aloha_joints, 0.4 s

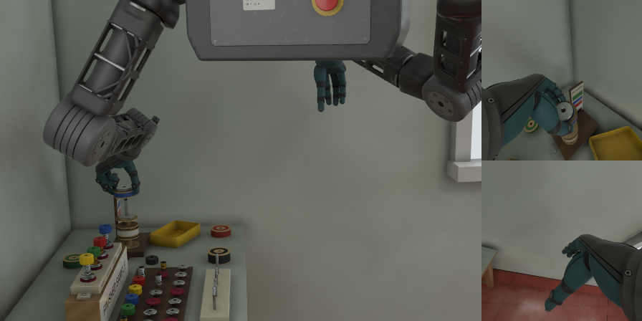R joints 42 2 -56 96 5 -96 56, 525 74 368, 0 0 -100, 100 0 0, 96, tips 15 -12 123, 21 106 124, 4 106 125, -13 107 122. L joints -28 23 18 107 -9 -60 99, 367 558 167, 41 -1 -91, -3 -100 0, 49, tips 15 -12 125, 24 -76 125, 6 -77 125, -10 -40 59. Torso joints 595. Base. Camera -1081 -275 591, 92 33 -21, 33 -94 -3
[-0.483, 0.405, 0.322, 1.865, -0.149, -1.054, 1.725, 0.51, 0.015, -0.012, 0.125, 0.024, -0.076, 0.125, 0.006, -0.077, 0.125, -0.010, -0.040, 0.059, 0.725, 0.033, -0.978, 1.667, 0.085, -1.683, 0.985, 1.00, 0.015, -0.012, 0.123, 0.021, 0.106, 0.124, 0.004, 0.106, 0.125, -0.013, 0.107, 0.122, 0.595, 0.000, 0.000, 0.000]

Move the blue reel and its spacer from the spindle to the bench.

[-0.627, 0.539, 0.422, 1.756, 0.092, -0.785, 1.583, 0.36, 0.015, -0.026, 0.123, 0.023, -0.070, 0.125, 0.006, -0.071, 0.124, -0.010, -0.041, 0.057, 0.726, 0.032, -0.978, 1.667, 0.085, -1.684, 0.985, 1.00, 0.015, -0.012, 0.123, 0.021, 0.106, 0.124, 0.004, 0.106, 0.125, -0.013, 0.107, 0.122, 0.595, 0.000, 0.000, 0.000]
